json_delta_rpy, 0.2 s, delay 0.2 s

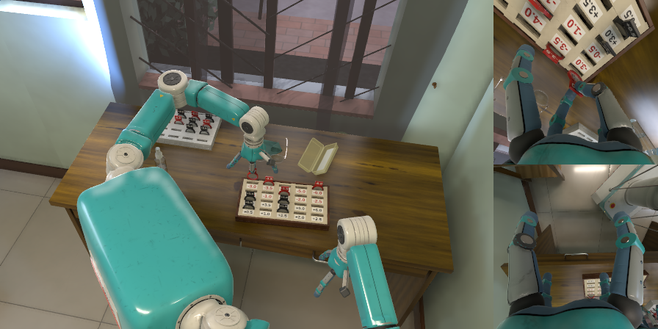R 397 -277 181, 0 0 -100, 0 100 0, 126, tips 0 -73 123, 72 0 123, 0 72 123, -72 0 123. L 448 211 99, 0 0 -100, -63 -78 0, 0, tips 0 7 123, 76 0 121, 0 -6 123, -80 0 120. Base. Camera -80 -592 1197, 35 56 -75, 85 -53 0

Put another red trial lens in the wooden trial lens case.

{"left": {"position": {"x": -0.1, "y": -0.5, "z": -1.6}}}
